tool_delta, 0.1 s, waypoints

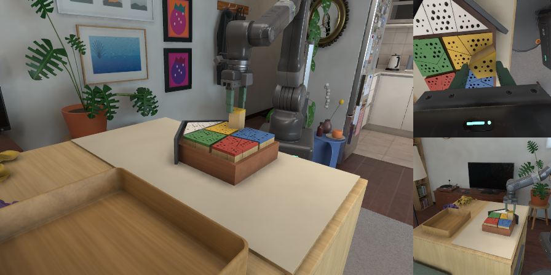R 99 195 822, 0 100 0, 66 0 75, 54. Base. Camera 354, 1 35 94, 100 -2 0

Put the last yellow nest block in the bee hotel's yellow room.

R500500530500499499490 B500501500
